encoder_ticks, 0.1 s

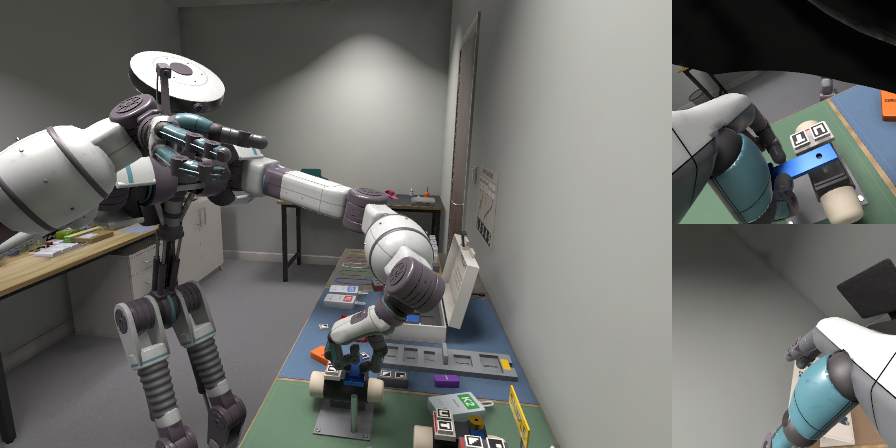R joints 73 65 -28 136 -150 85 -33, 669 -309 594, 87 46 -18, 44 -89 -13, 119, tips 21 -14 152, 30 130 154, 6 130 155. L joints 96 12 -89 61 116 -97 -97, 694 -48 125, -6 12 -99, 86 51 1, 7, tips 24 -37 134, 27 -73 136, 9 -56 78. Torso joints 521. Base. Camera 1140 -713 626, -58 78 -22, 80 60 0
2877,2788,1726,3591,343,3016,1669,119,21,-14,152,30,130,154,6,130,155,3136,2185,1037,2745,3363,948,944,7,24,-37,134,27,-73,136,9,-56,78,521,0,0,2048

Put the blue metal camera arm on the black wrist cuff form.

2878,2787,1726,3591,343,3016,1669,119,21,-14,152,30,130,154,6,130,155,3135,2189,1038,2751,3361,952,943,0,25,-46,131,28,-66,133,9,-56,78,521,0,0,2048
